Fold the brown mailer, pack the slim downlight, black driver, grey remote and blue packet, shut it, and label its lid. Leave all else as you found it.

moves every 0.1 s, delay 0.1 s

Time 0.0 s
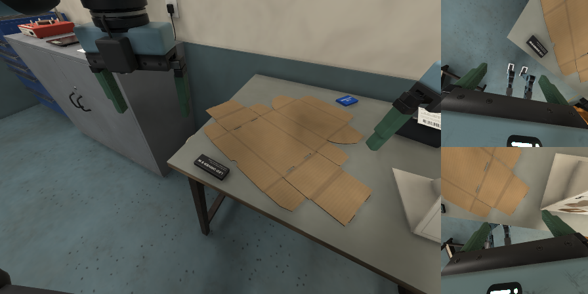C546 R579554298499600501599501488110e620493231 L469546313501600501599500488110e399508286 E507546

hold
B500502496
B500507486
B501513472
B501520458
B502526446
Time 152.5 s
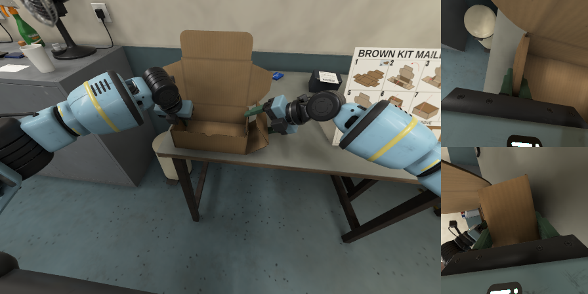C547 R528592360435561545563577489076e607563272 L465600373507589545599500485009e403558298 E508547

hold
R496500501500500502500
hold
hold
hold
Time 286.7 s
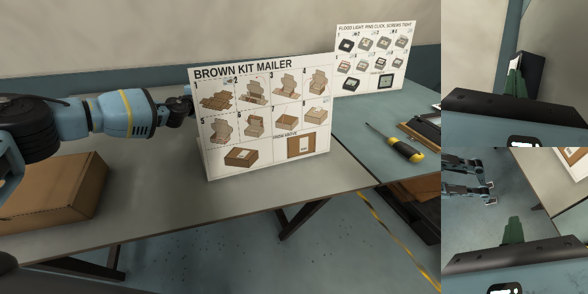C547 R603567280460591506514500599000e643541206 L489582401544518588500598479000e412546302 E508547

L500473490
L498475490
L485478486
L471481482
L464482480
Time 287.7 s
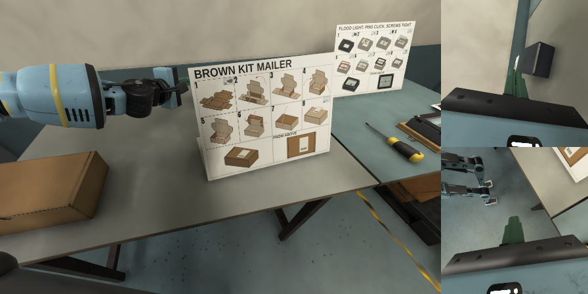C547 R603567280460591506514500599000e643541206 L473565388544519588500598479000e393530293 E508547

hold
B497503506
B493509515
B488515526
B483520536
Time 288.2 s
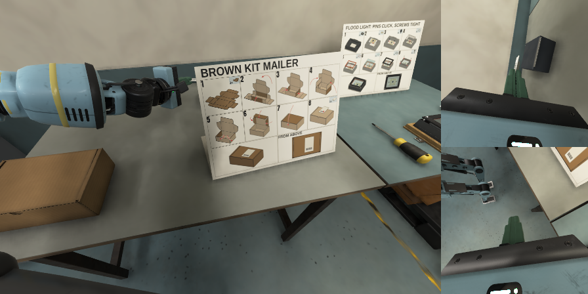C547 R603567280460591506514500599000e643541206 L473565388544519588500598479000e392530293 E508547

B478524546
B474528553
B471531558
B469533562
B469534564
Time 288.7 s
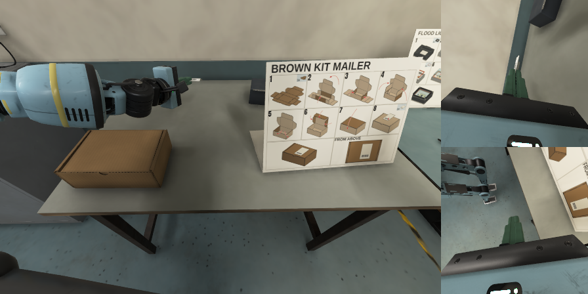C547 R603567280460591505514500599000e643541206 L473565388544519588500598479000e393531293 E508547

B469534564
B470533562
B471530558
B474527553
B478524545
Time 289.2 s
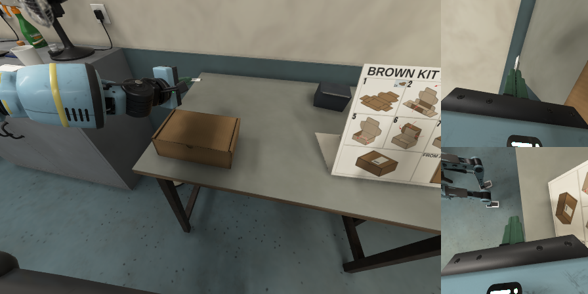C547 R603567280460591506514500599000e644541207 L473565388544518588500598479000e393531293 E508547

B483520536
B488514526
B493508516
hold
hold
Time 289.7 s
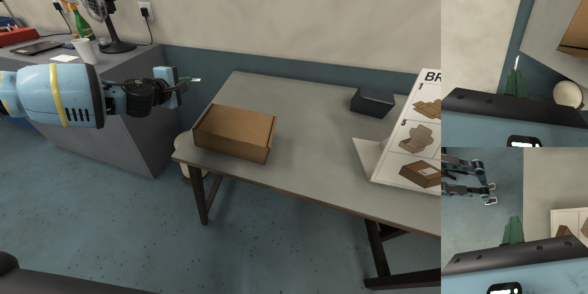C547 R603567280460591506514500599000e643541207 L473565388544518588500598479000e393531293 E508547

hold
hold
hold
R482501519500502500500 L515501484500504500500
R464503539501503500500 L532503468500508500500
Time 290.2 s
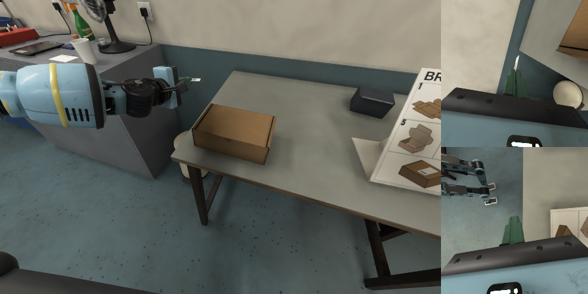C547 R601567283460591506515500599000e643541210 L476565385546518587500598479000e392531293 E508547

R456504548501504500500 L538504462500510500500
R457503548501504500500 L537504462500510500500e504498502
R457502547501504500500e484491553 L537503461500510500500
R457503547501505500500e480491553 L538502461500510500500
R456503547501505500500e476491551 L538503462500510499500
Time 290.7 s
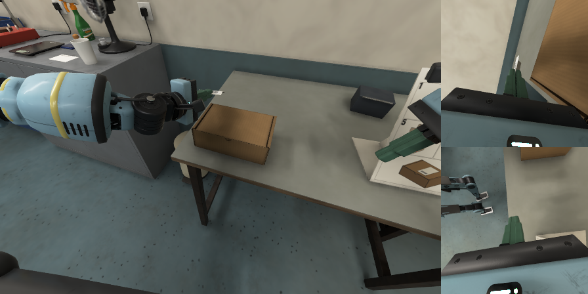C547 R578569309461591510522499597000e636537238 L496567364561519577496598480000e395530295 E508547

R456504547501504500500 L537504462500510499500
R457503548502504500500 L537503461500511500500
R457503547501505500500 L534502464500510500500
R457503547501505500500 L521502477500506500500
R457503548502504500500e457496542 L507501492
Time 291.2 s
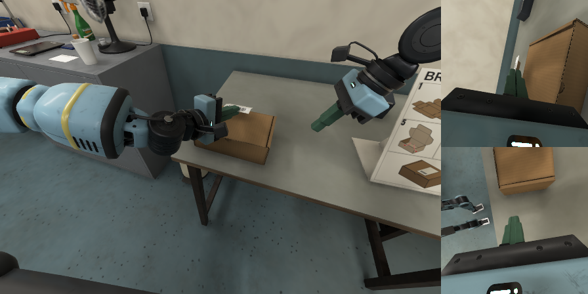C547 R554571334462591513530498595000e618534264 L513568346573518566493598481000e402532298 E508547

R456503548502504500500e453494538
R459502544501504500500e452496533
R475502527501503500500
R492502510
hold
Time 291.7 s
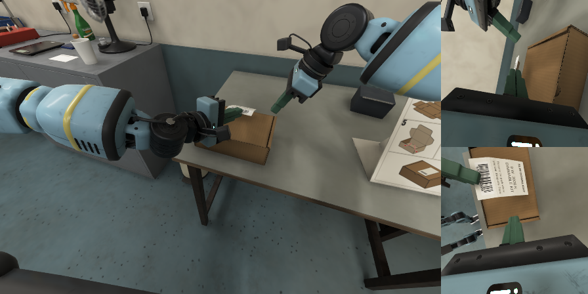C547 R539572351463591516534497594000e600533277 L513568346573518566493598481000e402532298 E508547

R501499500
R498500501 L500502500
R491503504 L501512500500501500500
R483507507 L502521500e502513503
R479509508 L500522499
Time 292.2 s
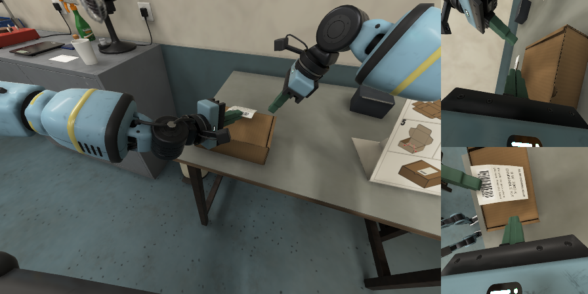C547 R535573353463591517535497594000e597534279 L514573346573518566493598481000e402535299 E508547

R479509508 L499517497
R479509508 L498514496
R479509508 L499513496
R479509508 L499513497
R480509507500501500500 L500511499
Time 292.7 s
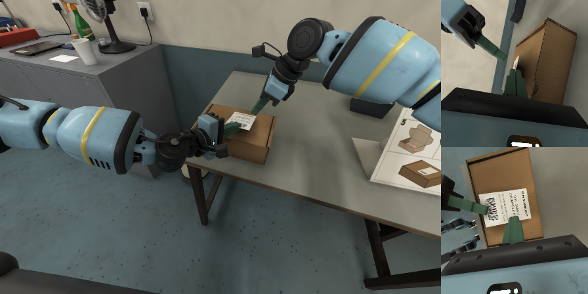C547 R524578357463591517534497594000e587536284 L513581344573518566493598481000e402542299 E508547

R488510504e490501503 L499507500
R496512501
R500512499
R500514498
R499514499
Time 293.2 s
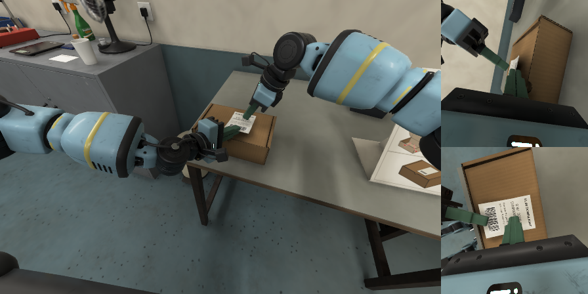C547 R521585358463591517535497593000e585539285 L513583344573518566493598481000e402543299 E508547

R499512499
R500508499
hold
hold
hold
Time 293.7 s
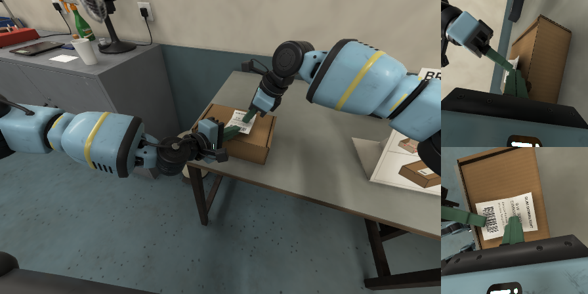C547 R521586357463591518535496593000e585540285 L513583344573519566492598480000e402543299 E508547

L500499500500500500514
hold
hold
hold
L497499492
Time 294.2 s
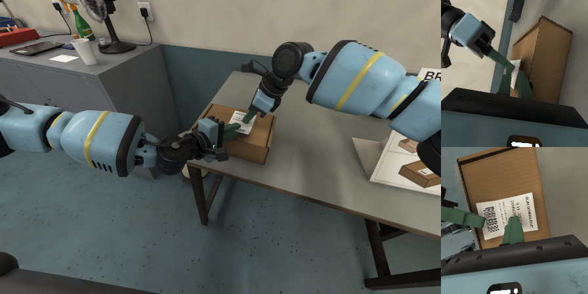C547 R520587357463591518535497593000e585540285 L513582345573519566492598481014e402543299 E508547

L492493479e489494495
R500505499500500500523 L482486480e480487490
R499505498 L472480496e471485484
R499505497499500499540 L466478510500500499536e468485480
R497505495499499499531 L464477515
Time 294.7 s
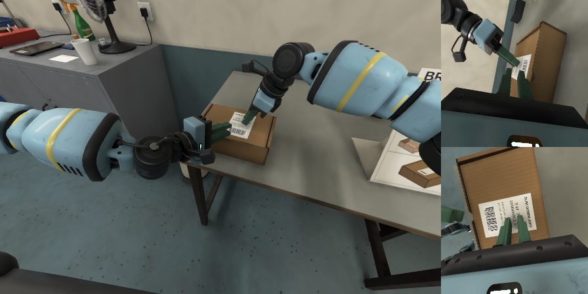C547 R521587357463591518536496593028e586540284 L502575340573518566493598481016e390537293 E508547

R497506494499499500539 L464477514
R497506494 L464477514
R497506495499500500533 L472482511
R498506495 L486491506
R497506495
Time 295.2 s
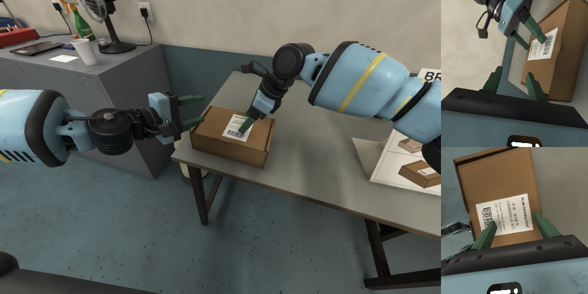C547 R520587355462591517535497593089e587540284 L487565346573518565493598481050e378533282 E508547

hold
R499501498
R499491499
R507480491
R522473477e532484486
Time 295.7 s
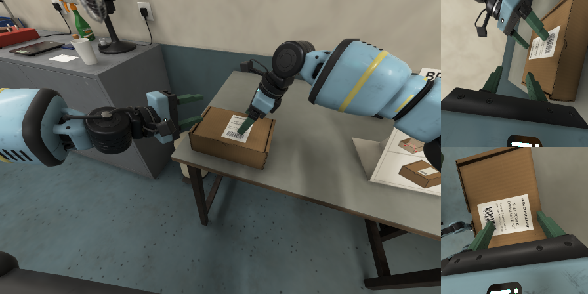C547 R520583353462591517535497594090e589538283 L487565346573518566493598481050e378533282 E508547

R534472465500500499500e544482478
R536473461e545486474
R535471462e542485471
R535474462
R528479470
